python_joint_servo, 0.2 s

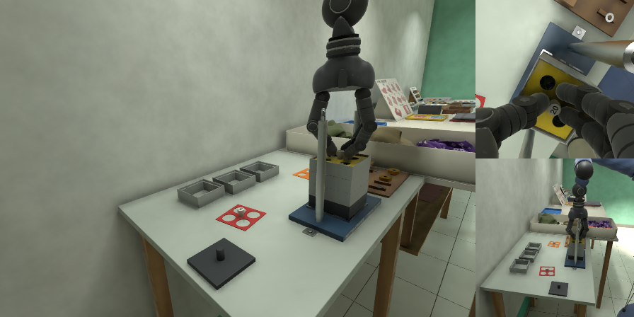R joints 118 43 -121 124 -70 12 -11, 625 -231 149, -3 0 -100, -100 3 3, 9, tips 0 -18 177, 15 11 177, -15 16 179. Torso joints 658. Camera 657 305 286, 34 -90 -29, -94 -33 -6
arm.servo_j([2.052, 0.757, -2.108, 2.160, -1.229, 0.209, -0.201])
arm.gripper.move(0.009)
arm.move_thumb(0.000, -0.018, 0.177)
arm.move_index(0.015, 0.011, 0.177)
arm.move_middle(-0.015, 0.016, 0.179)
torso.move(0.658)

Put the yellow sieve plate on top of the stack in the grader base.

arm.servo_j([2.072, 0.755, -2.113, 2.164, -1.229, 0.224, -0.196])
arm.gripper.move(0.017)
arm.move_thumb(0.000, -0.023, 0.177)
arm.move_index(0.015, 0.016, 0.177)
arm.move_middle(-0.015, 0.020, 0.179)
